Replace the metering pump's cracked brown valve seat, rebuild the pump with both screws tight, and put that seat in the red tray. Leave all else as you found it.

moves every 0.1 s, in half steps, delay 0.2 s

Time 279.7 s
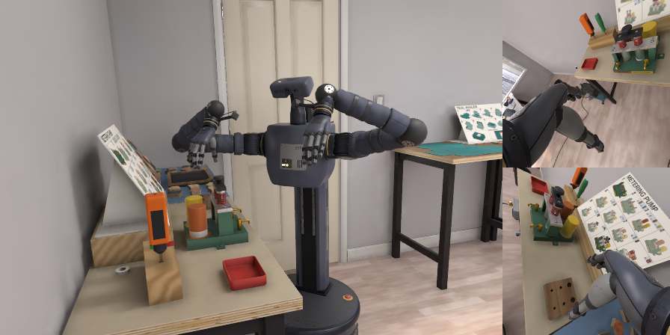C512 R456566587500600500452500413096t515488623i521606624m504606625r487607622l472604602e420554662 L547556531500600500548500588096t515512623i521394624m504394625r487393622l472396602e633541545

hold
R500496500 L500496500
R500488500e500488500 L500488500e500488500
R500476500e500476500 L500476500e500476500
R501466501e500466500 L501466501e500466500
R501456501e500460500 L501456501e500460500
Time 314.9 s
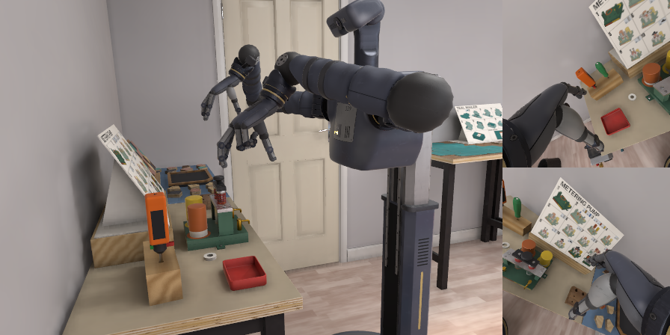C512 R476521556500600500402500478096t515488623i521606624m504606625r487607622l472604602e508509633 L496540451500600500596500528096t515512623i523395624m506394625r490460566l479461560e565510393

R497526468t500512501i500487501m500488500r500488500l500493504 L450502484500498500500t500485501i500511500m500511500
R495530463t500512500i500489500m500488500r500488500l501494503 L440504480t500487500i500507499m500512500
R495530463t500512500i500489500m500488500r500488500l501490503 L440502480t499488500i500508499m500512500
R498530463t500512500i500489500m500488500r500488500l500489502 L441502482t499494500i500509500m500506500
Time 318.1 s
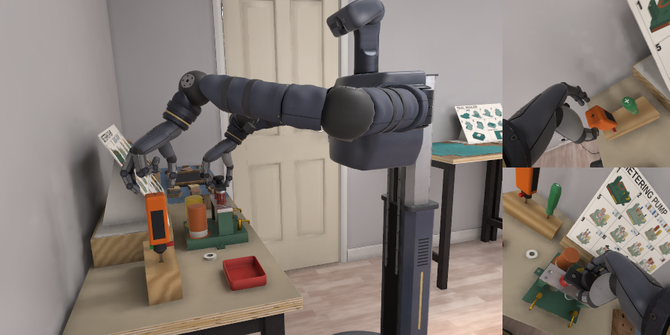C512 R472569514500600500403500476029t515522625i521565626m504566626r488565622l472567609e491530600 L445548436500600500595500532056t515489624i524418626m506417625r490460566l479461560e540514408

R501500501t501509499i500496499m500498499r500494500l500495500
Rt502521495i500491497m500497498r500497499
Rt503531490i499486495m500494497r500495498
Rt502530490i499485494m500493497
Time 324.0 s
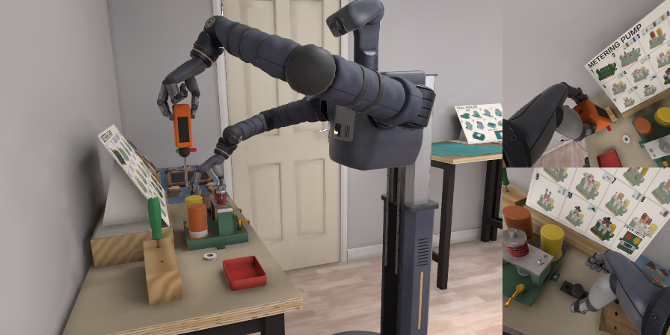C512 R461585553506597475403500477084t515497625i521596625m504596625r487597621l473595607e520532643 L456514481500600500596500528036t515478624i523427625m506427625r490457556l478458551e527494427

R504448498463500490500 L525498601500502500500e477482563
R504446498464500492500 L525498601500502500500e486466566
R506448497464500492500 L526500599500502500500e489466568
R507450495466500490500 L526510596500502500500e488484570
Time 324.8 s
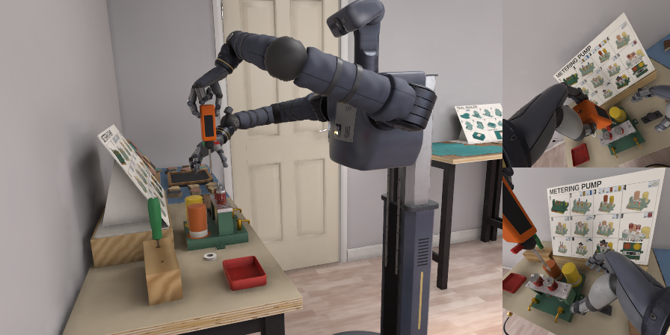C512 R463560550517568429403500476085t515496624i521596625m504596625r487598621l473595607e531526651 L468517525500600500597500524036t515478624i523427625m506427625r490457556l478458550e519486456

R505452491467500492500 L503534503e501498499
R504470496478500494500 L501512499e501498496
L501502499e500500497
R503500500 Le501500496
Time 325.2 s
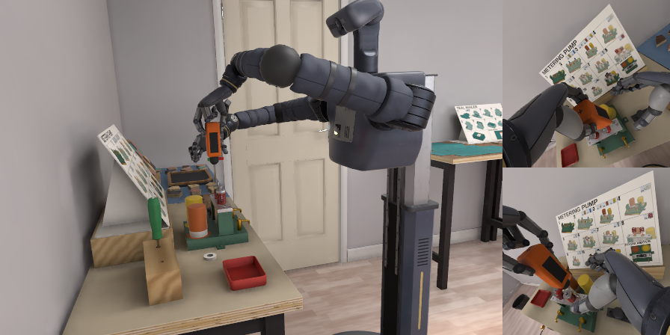C512 R464549548521546413403500477085t515496624i521596625m504596625r487598621l473595607e534526653 L469530531500600500597500524036t515478624i523427625m506427625r490457556l478458550e517489460

hold
hold
hold
hold
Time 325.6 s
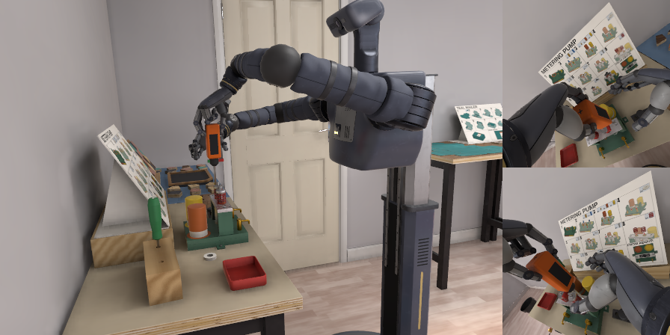C512 R464547548521542412403500477085t515496624i521596625m504596625r487598621l473595607e534526653 L469531531500600500597500524036t515478624i523427625m506427625r490457556l478458550e517489459

hold
R503498500
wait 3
R499506477
R498514455
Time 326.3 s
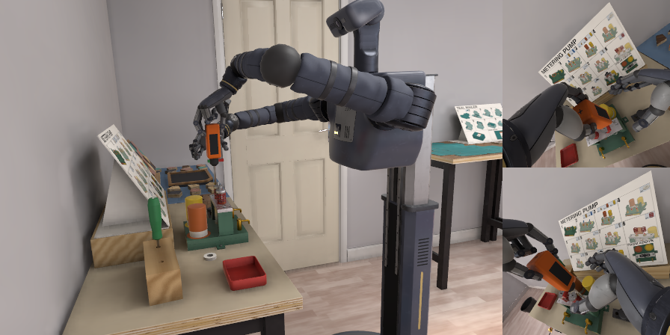C512 R465547548521542412403500477085t515496624i521596625m504596625r487598621l473595607e535526653 L469531531500600500597500524036t515478624i523427625m506427625r490457556l478458550e517489459

R502520448
R509522449
R513522450
R512520454
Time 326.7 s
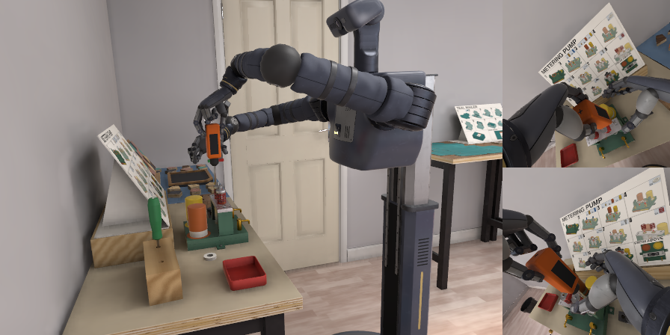C512 R465550540521542412403500476085t515496624i521596625m504596625r487598621l473595607e530528650 L469531531500600500597500524036t515478624i523427625m506427625r490457556l478458550e517489459

R499512469e475502483
R484504485
R478500494
R479500497
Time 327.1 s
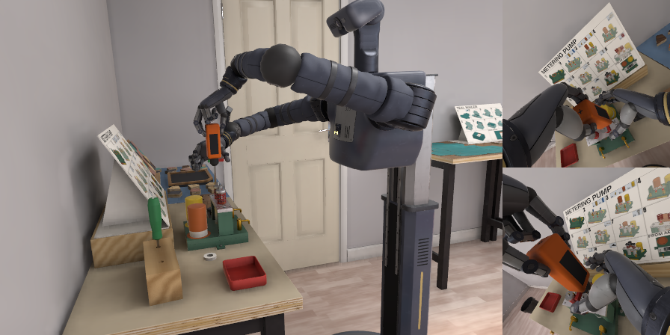C512 R466554531521542412403500476085t515496624i521596625m504596625r487598621l473595607e523530646 L469531531500600500597500524036t515478624i523427625m506427625r490457556l478458550e517489459

R486498498t500503500
R497498500t500505501
R519498503
R532498513t501504501
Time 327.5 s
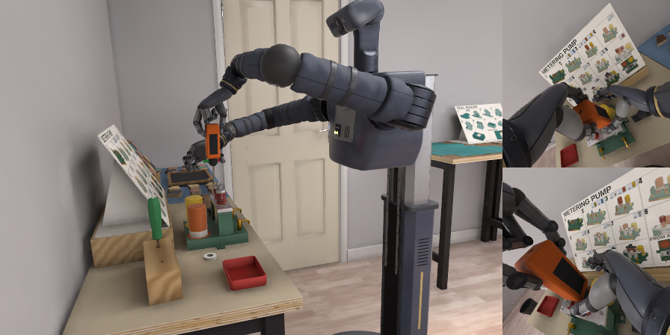C512 R462554530521542412403500476087t515494624i521596625m504596625r487598621l473595607e521531644 L469531531500600500597500524036t516478624i523427625m506427625r490457556l478458550e517489459

R520490529
R502480542t500499500
R494476548
R491478546 L500498500
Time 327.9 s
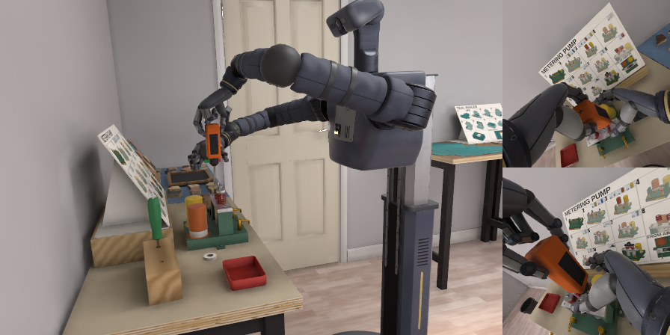C512 R466553533521542412403500477083t515498625i521596625m504596625r487598621l473595607e525529647 L469531531500600500597500524036t516478624i523427625m506427625r490457556l478458550e517489459

R494486527
R500494508
hold
hold
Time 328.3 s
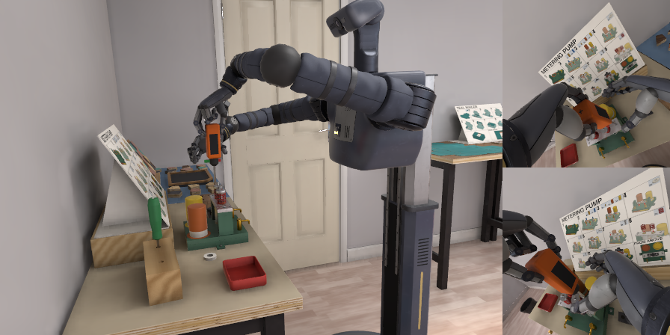C512 R464549542521542412403500477085t515497625i521596625m504596625r487598621l473595607e530527651 L469531531500600500597500524036t516478624i523427625m506427625r490457556l478458550e517489459

hold
R500500500 L503504500
L506510500
L504516498
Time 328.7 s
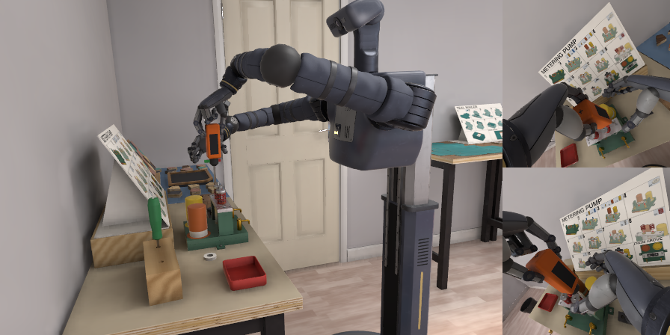C512 R464549542521542412403500477085t515497625i521596625m504596625r487598621l473595607e530527651 L469531531500600500597500524036t516478624i523427625m506427625r490457556l478458550e517489459

L501518499
L501520499
L503522497
hold
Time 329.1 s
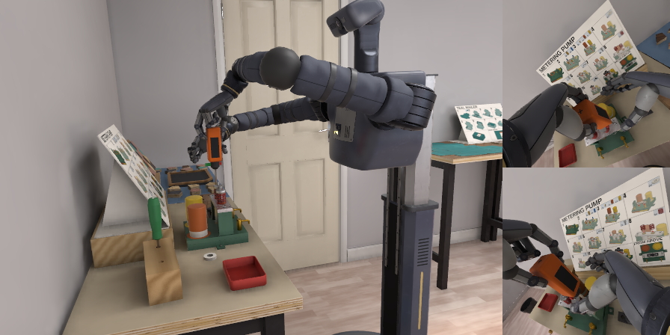C512 R464549542521542412403500477085t515497625i521596625m504596625r487598621l473595607e530527651 L469534531500600500597500524036t515478624i523428625m506427625r490457556l478458550e517491459

L498518496500500497500
hold
hold
L500518497
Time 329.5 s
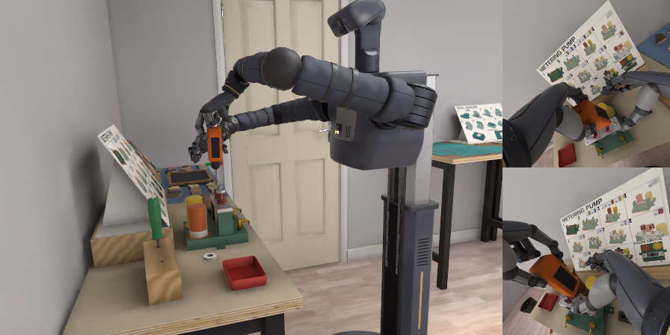C512 R465549542521542412403500477085t515497625i521596625m504596625r487598621l473595607e530527651 L470534531499600501597501523036t514479624i524428625m506427624r490457556l478458550e517491458

hold
L499518499
hold
hold
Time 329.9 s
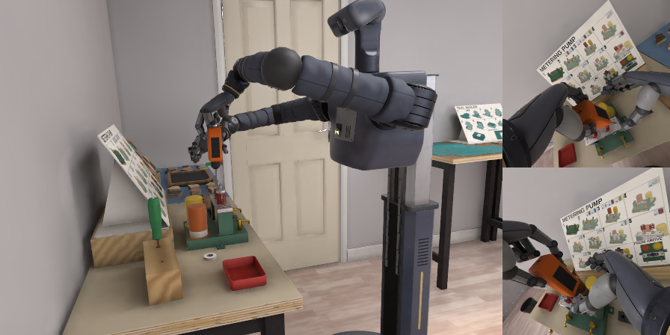C512 R465549542521542412403500477085t515497625i521596625m504596625r487598621l473595607e530527651 L470534530499600501597501523036t514479624i524428625m506427624r490457556l478458550e517491458

L499518499
hold
L499518499
L499516499
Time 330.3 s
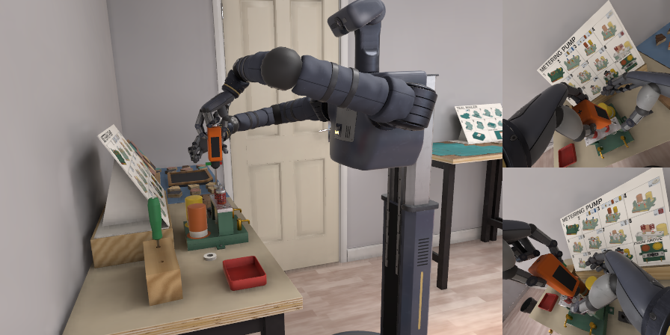C512 R465549542521542412403500477085t515497625i521596625m504596625r487598621l473595607e530527651 L470534530499600501597501523036t514479624i524428625m506427624r490457556l478458550e517491458

hold
hold
hold
hold
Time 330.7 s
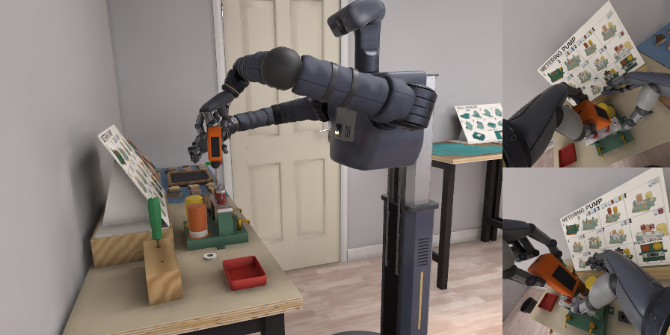C512 R465549542521542412403500477085t515497625i521596625m504596625r487598621l473595607e530527651 L470533530499600501597501523036t514479624i524428625m506427624r490457556l478458550e517491458

L499516499
hold
hold
hold
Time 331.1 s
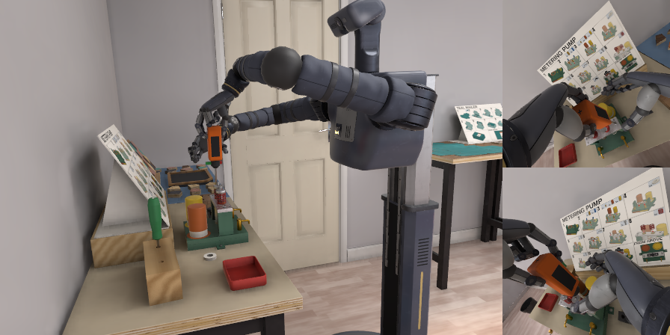C512 R465549542521542412403500477085t515497625i521596625m504596625r487598621l473595607e530527651 L470533530499600501597501523036t514479624i524428625m506427624r490457556l478458550e517491458

hold
L499516499
hold
hold
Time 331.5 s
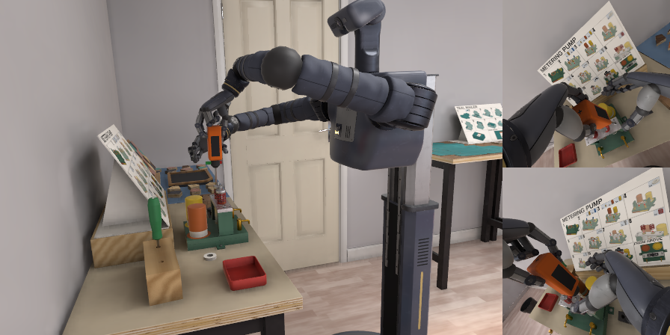C512 R465549542521542412403500477085t515497625i521596625m504596625r487598621l473595607e530527651 L470533530499600501597501523036t514479624i524428625m506427624r490457556l478458550e517491458

hold
hold
hold
hold
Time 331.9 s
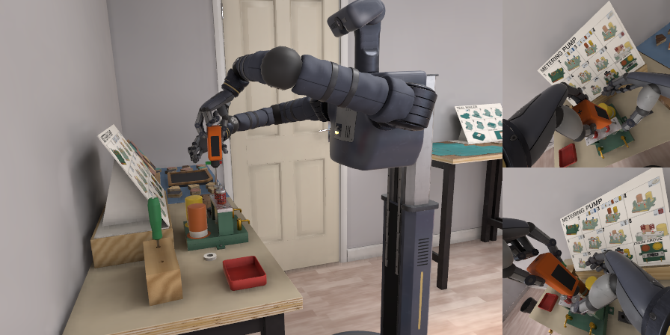C512 R465549542521542412403500477085t515497625i521596625m504596625r487598621l473595607e530527651 L470533530499600501597500523036t514479624i524428625m506427624r490457556l478458550e517491458

hold
hold
hold
hold
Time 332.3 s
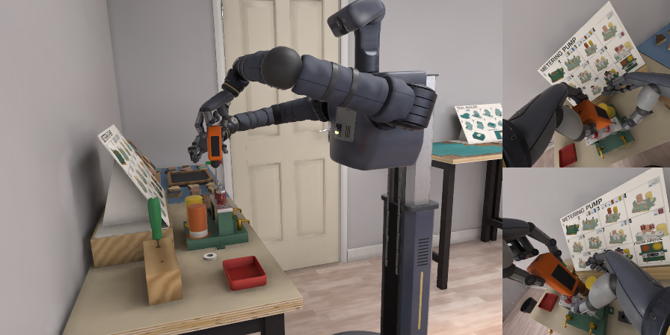C512 R465549542521542412403500477085t515497625i521596625m504596625r487598621l473595607e530527651 L470533530499600501597500523036t514479624i524428625m506427624r490457556l478458550e517491458

hold
L499494501
L499476504
L499474504
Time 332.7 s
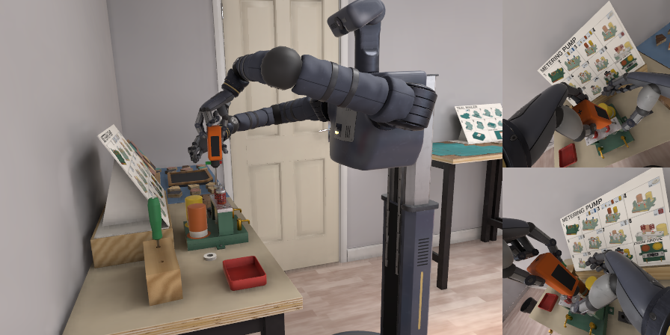C512 R465549542521542412403500477085t515497625i521596625m504596625r487598621l473595607e530527651 L470533530500600501597500523036t514479624i524428625m506427625r490457556l478458550e517491458

L501486501
hold
hold
hold
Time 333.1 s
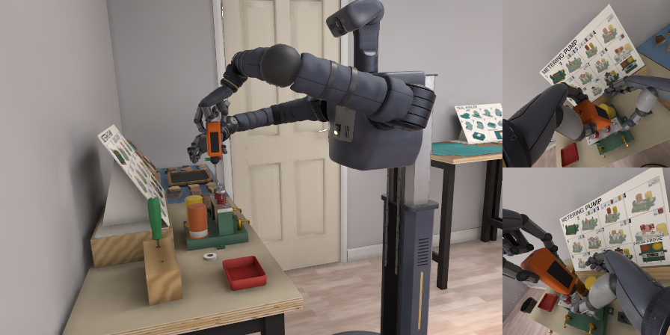C512 R464549542521542412403500476085t515497625i521596625m504596625r487598621l473595607e530527651 L470530531500600500597500523036t515479624i524428625m506427625r490457556l478458550e518489459

L500498500
R502502507509500502500 L518488495
R502504521523500505500 L549472485
R501506531533500508500 L562468465
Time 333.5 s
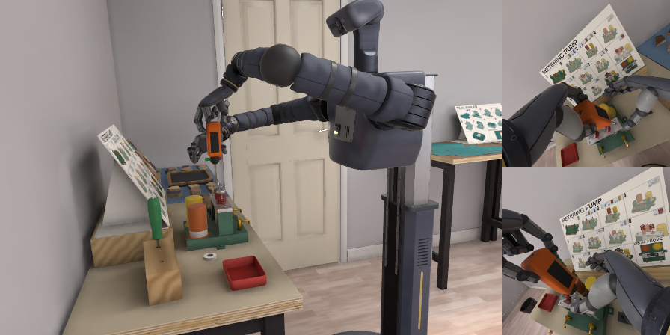C512 R464549543521543412403500476085t515497625i521596625m504596625r487598621l473595607e530527651 L470529531500600500597499523036t515479624i524428625m506427625r490457556l478458550e518489459

R502508534536500511500 L555476439
R500508535537500510500 L540488420500500497500e526492421
R499510534536500508500 L526494412
R497510533536500508500 L513496412
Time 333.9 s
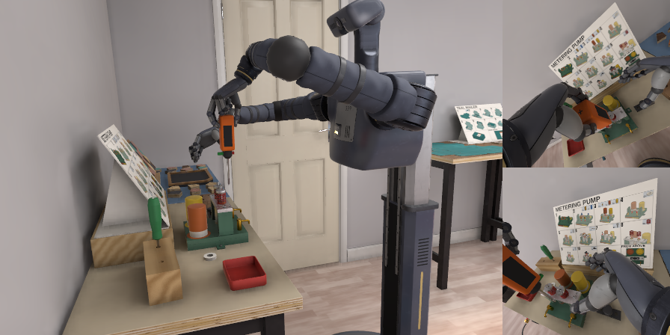C512 R464551550518564425403500477085t515497625i521596625m504596625r487598621l473595607e532524652 L482524521500600500597500523036t515479624i524428625m506427625r490457556l478458550e520486450

R500510533536500508500 L504498412499500499500
R502510534536500508500 L487506426t502470491
R502510534537500510500 L461520451499500499500
R500512533536500511500 L455528475
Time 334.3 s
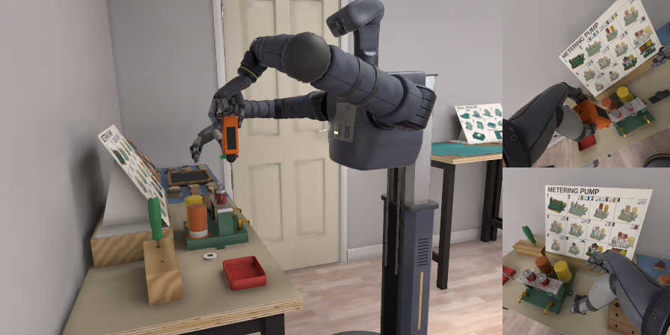C512 R464555558513583446403500477085t515497625i521596625m504596625r487598621l473595607e533521653 L484524502501600500597499523036t515479624i524428625m506427625r490457556l478458550e527488432

R497514533536500508500 L476530494
R499512534536500508500 L496520502
R503510532536498508500 L501508501
R504512531536498508500e491492498
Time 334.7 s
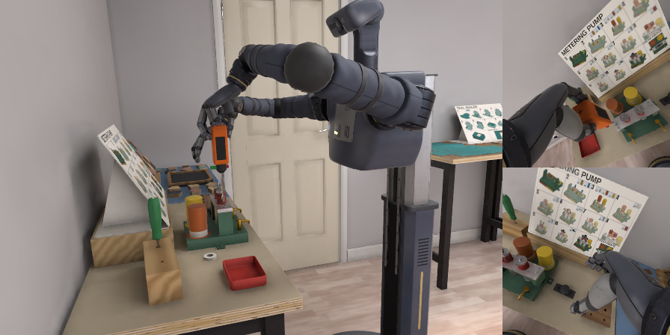C512 R463558567507595471403500477085t515497625i521596625m504596625r487598621l473595607e532521652 L477530497502600500597498523036t514479624i523428625m506427625r490457556l478458550e528493427

R501512531536500508500 Le503492500
R500510524529500507500
R501506511
hold
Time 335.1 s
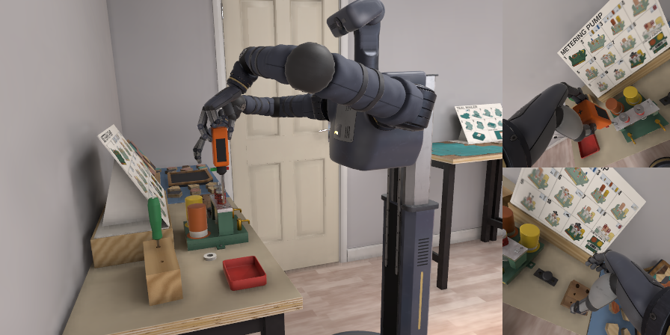C512 R463560575501600497403500477085t515497625i521596625m504596625r487598621l473595607e530519651 L477531497502600500597499523036t514479624i523428625m506427625r490457556l478458550e528493427

hold
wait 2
L501500499
L503504500
L504510501
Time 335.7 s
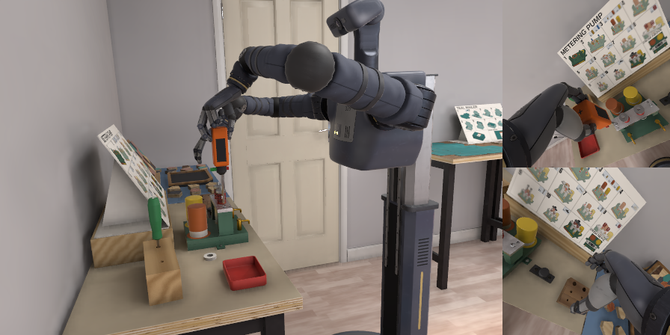C512 R463561576500600500403500477085t515497625i521596625m504596625r487598621l473595607e529519651 L477531497502600500597499523036t514479624i523428625m506427625r490457556l478458550e528493427

L503516503
L501520501
L501520499
L503524497
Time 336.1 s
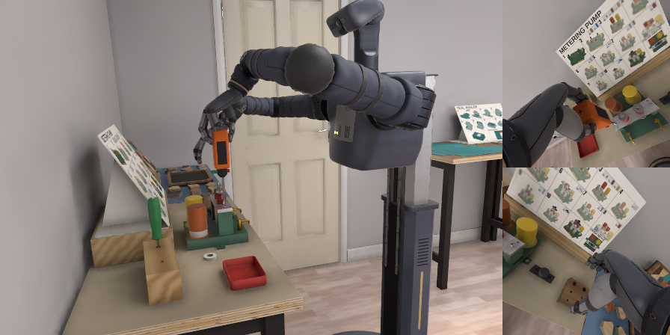C512 R463561576500600500403500477085t515497625i521596625m504596625r487598621l473595607e529519651 L477534497502600500597499524036t514479624i523428625m506427625r490457556l478458550e528494427

L501522496
L500518494
hold
hold
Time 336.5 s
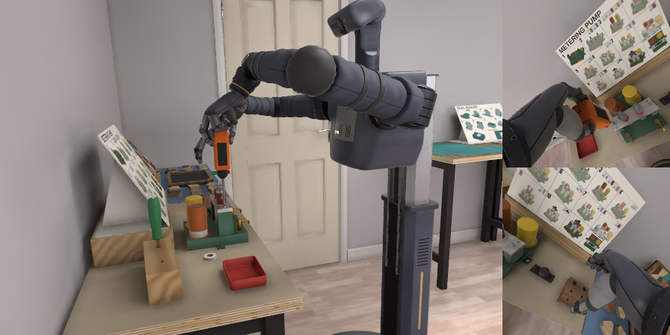C512 R464561576500600500403500477085t515497625i521596625m504596625r487598621l473595607e529519651 L478534497500600500597500523036t512479624i524428625m506427624r490457556l478458550e528495426

L500518497
hold
hold
hold
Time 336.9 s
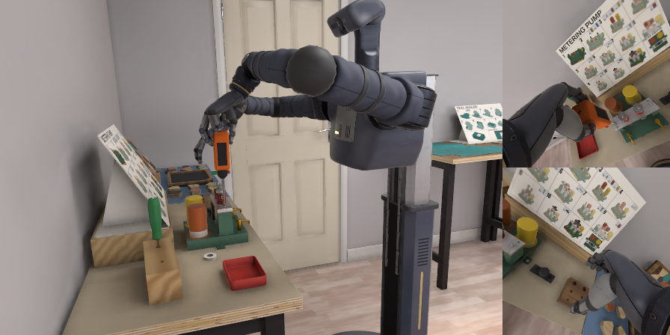C512 R464561576500600500403500477085t515497625i521596625m504596625r487598621l473595607e529520651 L478534497500600500597500523036t512479624i524428625m506427625r490457556l478458550e528495426

L499518499
hold
L500518497
L500518497
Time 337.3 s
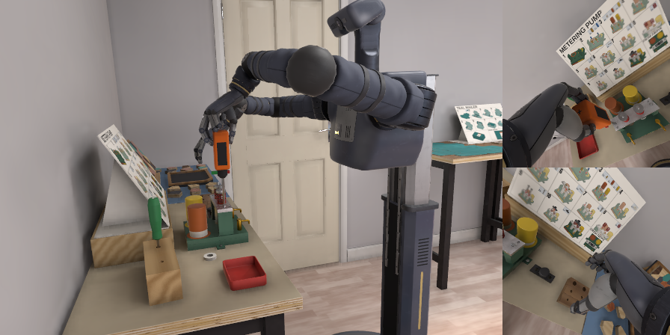C512 R464561576500600500403500477085t515497625i521596625m504596625r487598621l473595607e529520651 L478534497500600500597500524036t512479624i524428625m506427625r490457556l478458550e528495426

hold
L499518499
hold
L500518497
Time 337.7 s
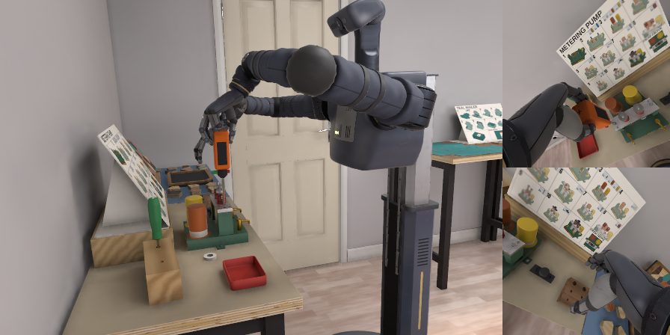C512 R464561576500600500403500477085t515497625i521596625m504596625r487598621l473595607e529520651 L478534497500600500597500524036t512479624i524428625m506427624r490457556l478458550e528495426

L500518497
hold
L499518499
L499518499
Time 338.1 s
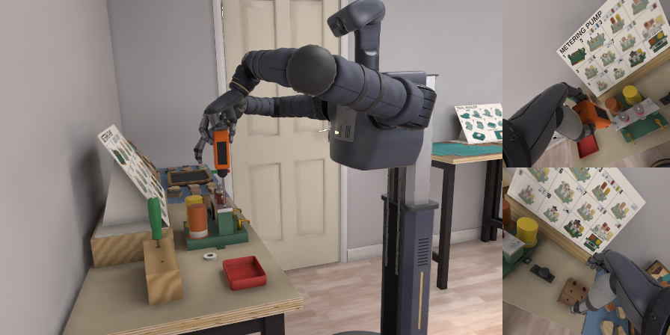C512 R464561576500600500403500477085t515497625i521596625m504596625r487598621l473595607e529519651 L478533497500600500597500524036t512479624i524428625m506427625r490457556l478458550e528495426

hold
L500518497
L500518497
hold
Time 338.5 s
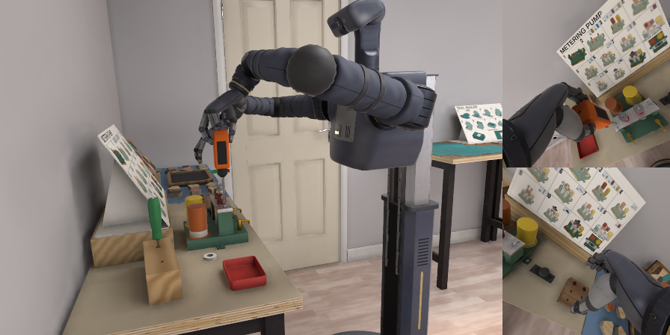C512 R464561576500600500403500477085t515497625i521596625m504596625r487598621l473595607e529519651 L477533497500600500597500524036t512479624i524428625m506427624r490457556l478458550e528494426

L499518499
hold
hold
L500516497
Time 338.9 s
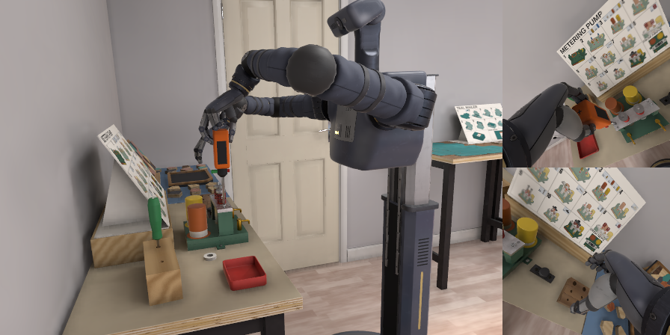C512 R464561576500600500403500477085t515497625i521596625m504596625r487598621l473595607e529520651 L477533497500600500597500524036t512479624i524428625m506427625r490457556l478458550e528494426

hold
hold
hold
hold
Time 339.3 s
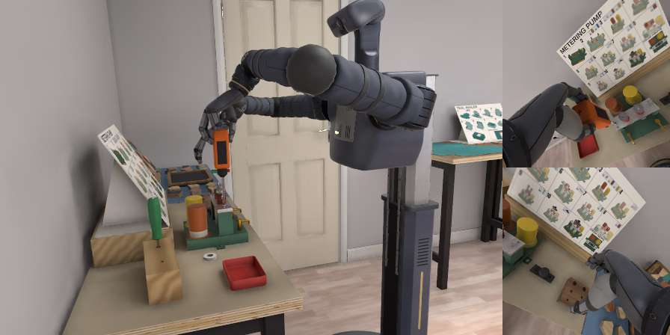C512 R464561576500600500403500477085t515497625i521596625m504596625r487598621l473595607e529520651 L477533497500600500597500524036t512479624i524428625m506427625r490457556l478458550e528494426

hold
L499494501
L497476503
L497476503
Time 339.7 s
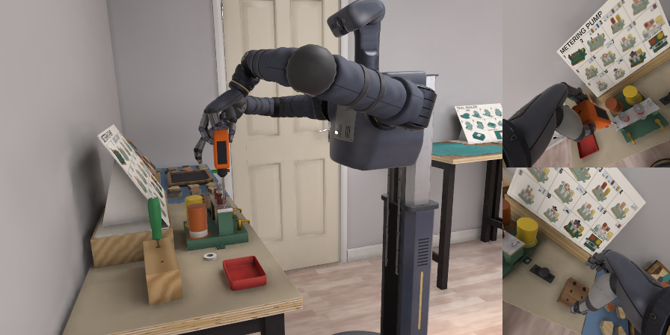C512 R464561576500600500403500477085t515497625i521596625m504596625r487598621l473595607e529519651 L477533497500600500597500524036t512479624i524428625m506427625r490457556l478458550e528494426

L501486501
hold
hold
L478502459500498500500
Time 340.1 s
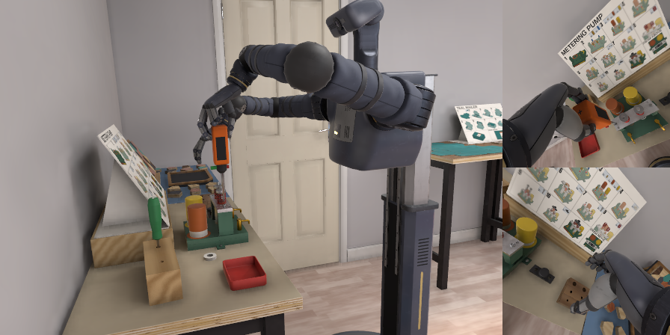C512 R463561576500600500403500477085t515497625i521596625m504596625r487598621l473595607e529520651 L477530497502600500597498524036t513479624i524428625m506427625r490457556l478458550e528493427

L458504418500496500500
L452506402500496500500
L452506402500496500500e529512459
L452504405500494500500
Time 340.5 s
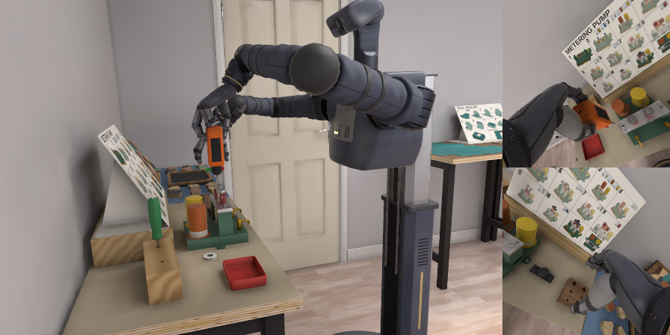C512 R463561576500600500403500477085t515497625i521596625m504596625r487598621l473595607e529519651 L472530489502600500597498525036t513479624i524428625m506427625r490457556l478458550e530495422

L453502409500494500500
L453506409500494500500
L452506407
L452506405499496501500
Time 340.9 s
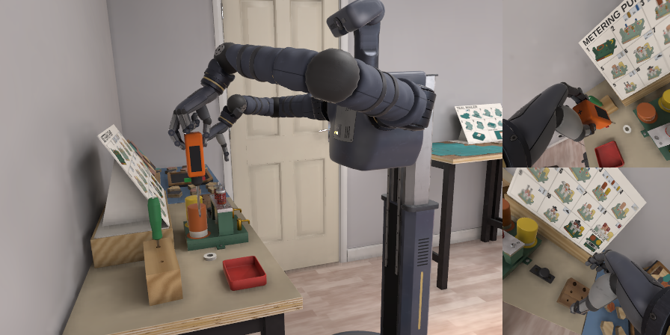C512 R463561576500600500403500476085t515497625i521596625m504596625r487598621l473595607e529520651 L461532468502600500596498529036t513479624i524428625m506427625r490457556l478458550e536498414

L453508406499494501500
L455518413500494500500e507510493
L460528423500496500500
L477530454499496501500
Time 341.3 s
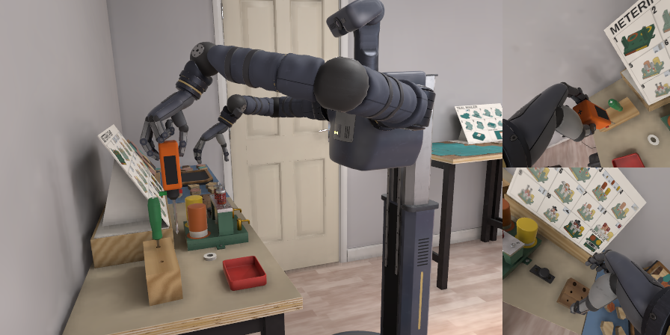C512 R463561576500600500403500477085t515497625i521596625m504596625r487598621l473595607e529520651 L450534447503600500595498532036t513479624i524428625m506427625r490457556l478458550e539502411

L494526486
L501514501
hold
hold
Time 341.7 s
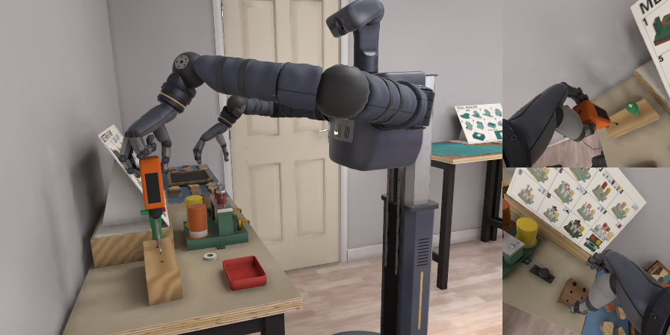C512 R463561576500600500403500477085t515497625i521596625m504596625r487598621l473595607e529520651 L444540436503600500594498534036t513479624i524428625m506427625r490457556l478458550e539505410

L501498501
hold
hold
hold
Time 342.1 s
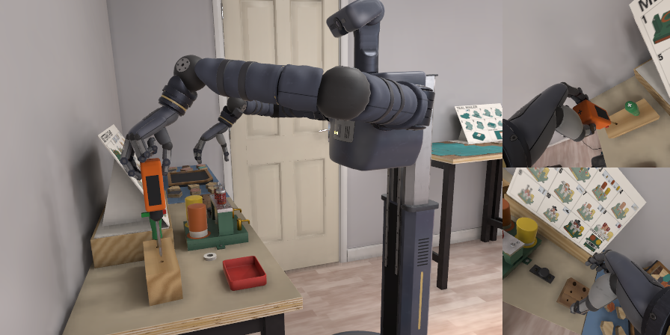C512 R463561576500600500403500477085t515497625i521596625m504596625r487598621l473595607e529520651 L445541436502600500594498535036t513479624i524428625m506427625r490457556l478458550e539506410

L501500501
L500504500
L500506500t502470491
L500508500
